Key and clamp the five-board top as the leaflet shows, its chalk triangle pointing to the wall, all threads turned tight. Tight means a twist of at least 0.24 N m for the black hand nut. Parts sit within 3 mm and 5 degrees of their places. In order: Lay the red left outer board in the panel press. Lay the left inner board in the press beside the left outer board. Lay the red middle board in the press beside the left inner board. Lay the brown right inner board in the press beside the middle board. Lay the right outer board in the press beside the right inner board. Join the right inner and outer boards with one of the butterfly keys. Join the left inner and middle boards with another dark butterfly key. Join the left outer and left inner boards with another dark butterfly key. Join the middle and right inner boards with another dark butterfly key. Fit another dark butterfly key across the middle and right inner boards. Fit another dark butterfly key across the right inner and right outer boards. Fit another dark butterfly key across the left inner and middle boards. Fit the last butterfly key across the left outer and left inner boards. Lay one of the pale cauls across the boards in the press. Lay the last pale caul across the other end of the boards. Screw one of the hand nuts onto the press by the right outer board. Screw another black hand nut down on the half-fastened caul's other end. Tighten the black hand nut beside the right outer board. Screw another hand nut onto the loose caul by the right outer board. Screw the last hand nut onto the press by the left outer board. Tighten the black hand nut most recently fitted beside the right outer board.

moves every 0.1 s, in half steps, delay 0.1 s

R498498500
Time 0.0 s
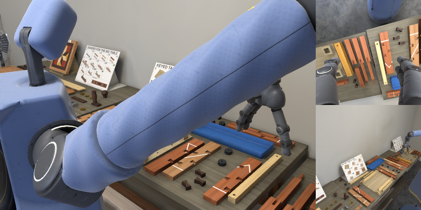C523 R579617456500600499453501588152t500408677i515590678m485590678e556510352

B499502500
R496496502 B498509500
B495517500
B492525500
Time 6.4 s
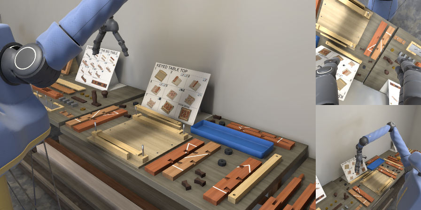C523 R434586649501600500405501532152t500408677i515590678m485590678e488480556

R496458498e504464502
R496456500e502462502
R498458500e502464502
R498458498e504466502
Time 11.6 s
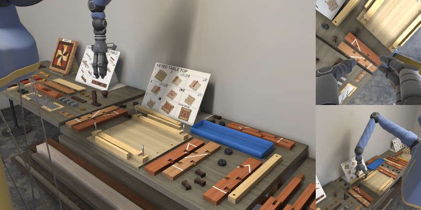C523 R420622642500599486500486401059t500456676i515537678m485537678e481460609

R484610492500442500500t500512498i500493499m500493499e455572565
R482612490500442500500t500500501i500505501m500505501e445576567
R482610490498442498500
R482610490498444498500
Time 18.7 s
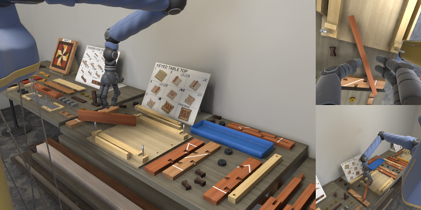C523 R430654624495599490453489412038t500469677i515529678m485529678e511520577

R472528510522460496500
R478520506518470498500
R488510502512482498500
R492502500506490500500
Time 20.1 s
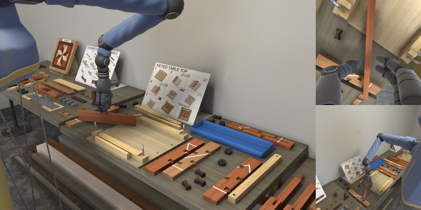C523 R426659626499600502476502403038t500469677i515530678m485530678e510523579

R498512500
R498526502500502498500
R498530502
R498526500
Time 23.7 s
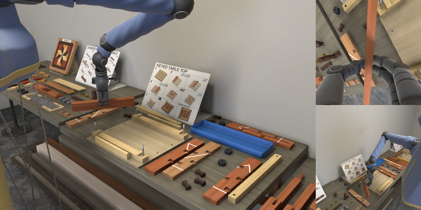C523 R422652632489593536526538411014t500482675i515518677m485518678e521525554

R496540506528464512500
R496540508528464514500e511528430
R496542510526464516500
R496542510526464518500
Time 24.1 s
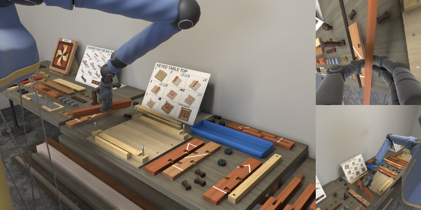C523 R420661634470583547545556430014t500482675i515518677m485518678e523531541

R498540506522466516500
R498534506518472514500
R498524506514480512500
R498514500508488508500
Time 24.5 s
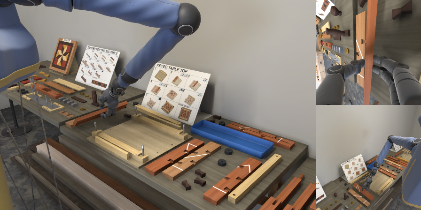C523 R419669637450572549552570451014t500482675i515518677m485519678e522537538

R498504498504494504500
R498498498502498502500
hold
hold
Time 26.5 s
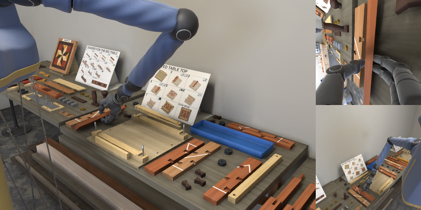C523 R418675637445568548552573455019t500480676i515521678m485521678e521540539

Rt500498500i500502500m500502500
R496494502
R494492502t500497500i500503500m500503500
R494492502t500495500i500504499m500504499
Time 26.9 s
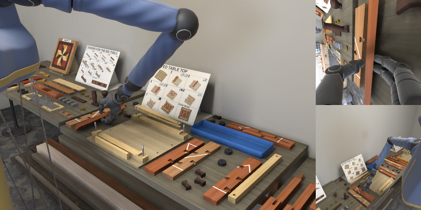C523 R418674637445568548552573455023t500478676i515524678m485524678e521540540

R496494500498500498500t500495500i500504499m500504499
R498496498496500494500t500494500i500506499m500506499
R500496498494500492500t500495501i500506500m500506500
R500496498492500492500t500495501i500507500m500507500
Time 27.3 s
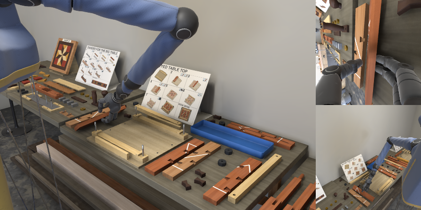C523 R418674637447571546554570453037t500471676i515530678m485531678e521539541

R500498496490500490500t500494500i500507500m500507500
R502498494490500490500t500495500m500506500e500482520
R504498494492500490500t500494500i500506500m500506500
R502498494492500488500
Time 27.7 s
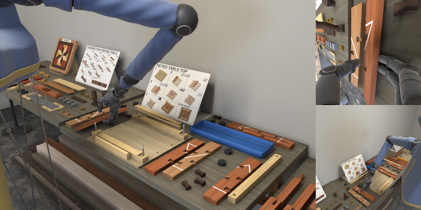C523 R419674636453578541558563449051t500465677i515538678m485539678e521536545

R502498496490500488500t500495500i500505500m500504500
R502498496492500490500i500501500m500500501
R502496494494500492500t500495500i500501500m500501500
R504494494492500492500
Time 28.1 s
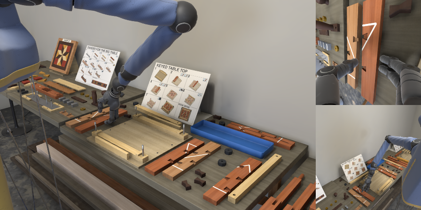C523 R421674635458583537563556445059t500460677i515541678m485541678e520533548

R502492496492500492500t500496500i500501500m500501500
R498486498494500492500t500498500
R496480500492498490500
R492476502486498484500
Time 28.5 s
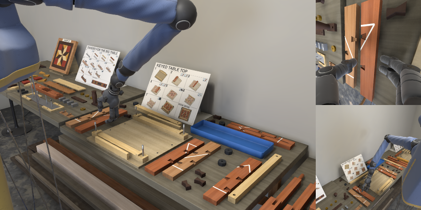C523 R421672635463587532566549443063t500457677i515542678m485542678e520531552

R490476504480500476500
R488488508474500470500
R486500512470500466500e442488633
R484510512470500464500e432510629
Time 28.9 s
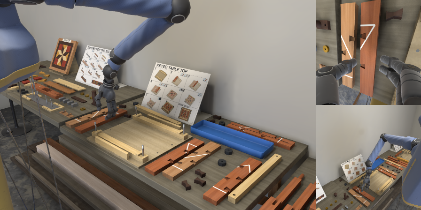C523 R420670636482597516573524436063t500457677i515542678m485542678e512526574

R484514508474498468500
R488512506480498476500
R492506502486500482500
hold
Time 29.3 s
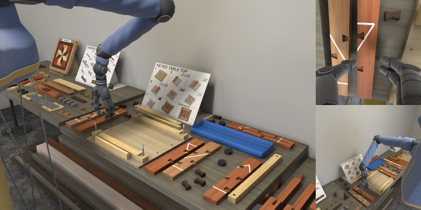C523 R419673637500600501576501435063t500457677i515542678m485542678e499528593

R496498500
hold
hold
hold
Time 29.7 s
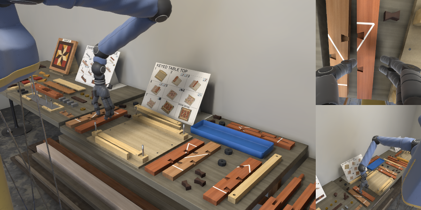C523 R419673637501600500576500435063t500457677i515542678m485542678e498528595

hold
R498496498
hold
hold
hold
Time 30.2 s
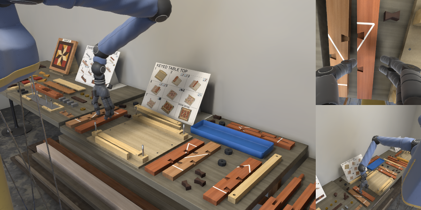C523 R419673637501600500576499435063t500457677i515542678m485542678e498528595

R492500504500498498500t500501500i500499500m500499500
R486506508
R488514506
R496520500
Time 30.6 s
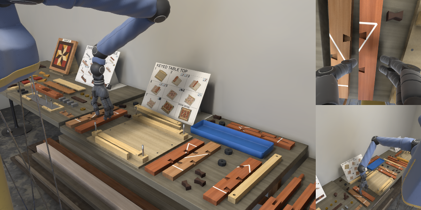C523 R417675639502600500576499436062t500457677i515542678m485541678e496530597

R498520498
R498518498
R498512498
R498506498t500504500i500496500m500496500
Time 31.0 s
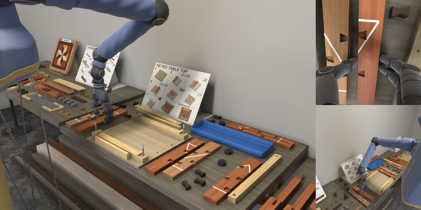C523 R417679639502600500576499436062t500457677i515541678m485541678e495533597

R498502500t500505500m500495500
Rt500505500i500495500m500495500
Rt500499500i500496500m500499500
Rt500506499m500495499
Rt500519495i500488498m500486497
Rt500530490i500479495m500478494
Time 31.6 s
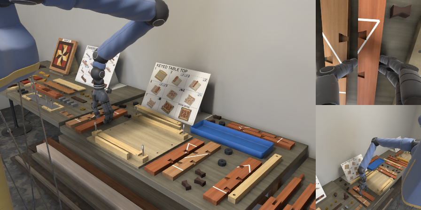C523 R417680639502600500576499436053t500462676i515537678m485537678e495533597

Rt500532489i500477494m500475493
Rt500532489i500475493m500474493
R498496498
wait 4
R498482498500504500500
R502466496500510500500
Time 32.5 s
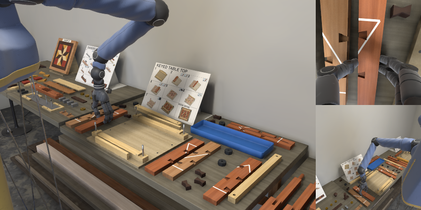C523 R417680639502600500576499435052t500463676i515537678m485537678e495533597

R508442490500522500500
R512420484500538500500
R518410478498554500500e534456468
R522414474498566498500e534458466
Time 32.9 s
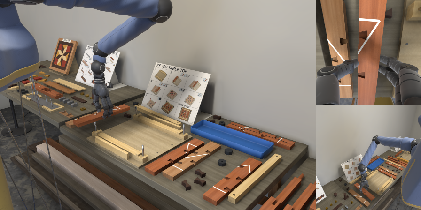C523 R420666636501600500560500420052t500463676i515537678m485537678e502525591

R524432472498572498500e533470460
R524450474498572500500e531484456
R526472472498572500500e527492458
R526486472498572498500
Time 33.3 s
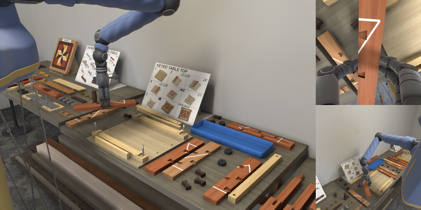C523 R426653630501600499509499400052t500463676i515537678m485537678e509520582

R524492472498572498500
R524492472498572498500
R526492472498570498500e523502456
R526494472500570500500e523498452
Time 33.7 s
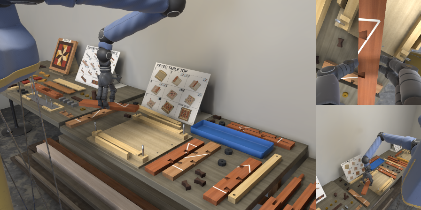C523 R432652624501600498454499411052t500463676i515537678m485537678e513521573

R526494472500572500500
R526494472498572498500
R526496472498572498500
R524496472498572500500e519502450
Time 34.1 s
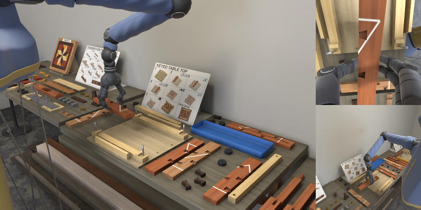C523 R438651618501600497414499449052t500463676i515537678m485537678e518522562

R524496472498572500500e521498448
R526498472500572500500e517502446
R526498472500572500500e519500442
R526498472498570500500e517498446
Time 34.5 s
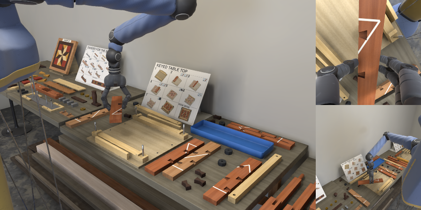C523 R444652611499600497400499503052t500463676i515537678m485537678e522522551

R524506472498568500500e513506448
R522516474500566500500e511510448
R520530476500558500500e507512458
R516540480500546500500
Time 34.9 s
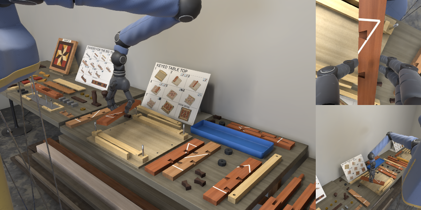C523 R450655606497600498415499553052t500463676i515537678m485537678e524524542

R510538488500528500500
R504528492500514500500
R500512496
R498500498
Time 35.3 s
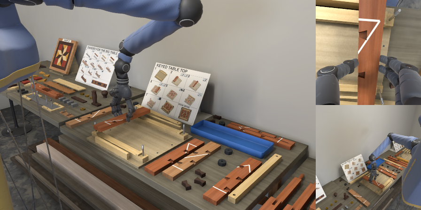C523 R452663603496600498427499569052t500463676i515537678m485537678e524527539

hold
R496494498500502500500
hold
R498496500
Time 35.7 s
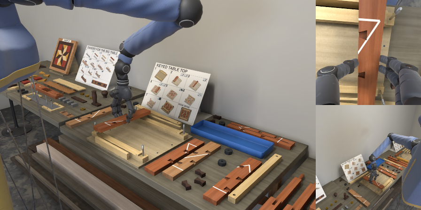C523 R452663603496600498428499569052t500463676i515537678m485537678e524527539

R498498500
R498510498
R498520498
R498522498502500498500
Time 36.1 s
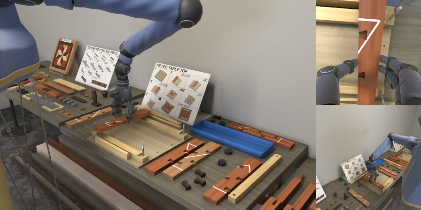C523 R452665603496600498428499569052t500463676i515537678m485537678e523529540

R498516500
R498506502
R498500506
R498498504
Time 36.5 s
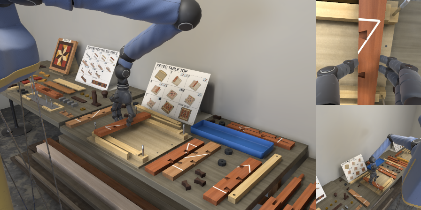C523 R452669604497600499428499569052t500463676i515537678m485537678e523531541

R498500500502500498500
R496502498504500498500
R496504498504500498500t500530490
hold
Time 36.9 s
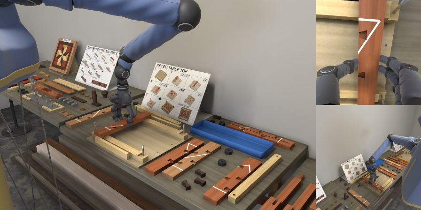C523 R452670604498600500428498569052t500463676i515537678m485537678e523532540

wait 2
R496498498t500516496i500487497m500487497
Rt500501500i500499500m500499500
R498496498t500499500i500501500m500501500
Rt500498500i500503500m500503500
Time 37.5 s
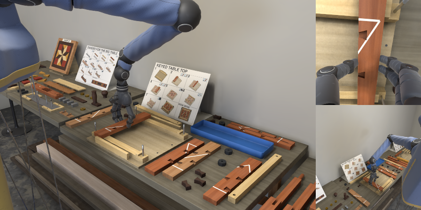C523 R452671604498600501428498569056t500461676i515539678m485540678e523532540

Rt500498500
Ri500502500
Ri500501500m500501500
Rt500498500
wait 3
R500484498
R504468494t500506499i500495499m500495499e508478488
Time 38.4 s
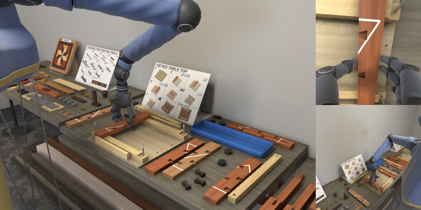C523 R452670604498600501428498569060t500458676i515541678m485541678e523531539

R518456480t500502500i500497500m500497500
R536452466t500509499i500493499m500493499
R557460445502500502500t500499501i500500501m500500501
R577474433504500504500
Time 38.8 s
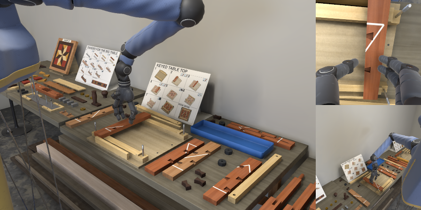C523 R460661597498600502428497569049t500464676i515536677m485536678e527524525

R587486423504500504500
R589492421504500504500i500501500m500501500e504458364
R589496421504500504500e496458372
R589498423504500502500e490462380
